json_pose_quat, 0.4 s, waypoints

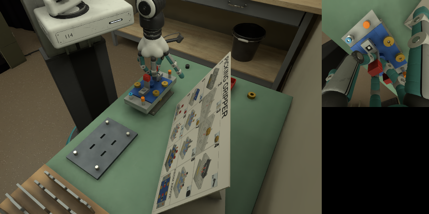R 374 166 119, 0 0 -100, 35 -94 0, 5, tips 0 -11 146, 100 -33 140, 6 8 147, -6 8 147, -95 -31 142. Base. Camera 938 -186 636, -57 38 -73, 57 82 -2
{"arm": {"position": [0.374, 0.166, 0.119], "rotation": [0.000, 0.984, 0.177, 0.000], "gripper": 0.005, "thumb": [0.000, -0.011, 0.146], "index": [0.100, -0.033, 0.140], "middle": [0.006, 0.008, 0.147], "ring": [-0.006, 0.008, 0.147], "little": [-0.095, -0.031, 0.142]}, "base": [0.000, 0.000, 0.000]}

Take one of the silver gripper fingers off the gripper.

{"arm": {"position": [0.368, 0.182, 0.140], "gripper": 0.000, "thumb": [0.000, -0.001, 0.141], "index": [0.098, -0.032, 0.141], "middle": [0.000, 0.000, 0.141], "ring": [-0.001, 0.000, 0.142], "little": [-0.090, -0.029, 0.145]}}
